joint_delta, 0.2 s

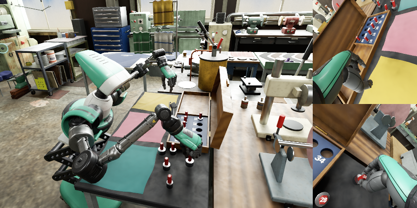R joints 115 60 -56 91 69 -91 29, 662 -341 60, 0 0 -100, 100 -9 0, 2, tips 15 33 124, 16 56 126, 6 43 71, -10 40 64, -21 39 57. L joints 137 64 -70 112 109 -84 11, 513 172 112, -1 -1 -100, -72 70 0, 25, tips 15 -19 125, 15 -75 125, 7 -44 74, -10 -40 66, -21 -39 59. Torso joints 40. Base. Camera 643 -932 606, -16 87 -47, 99 16 -3

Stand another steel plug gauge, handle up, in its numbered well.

R531474507468497469486498t502518494i503481493m500500497r500500498l501500498 L499501500500500500500501t500501500i500500500m500500500r500500500l501500499 B500500500
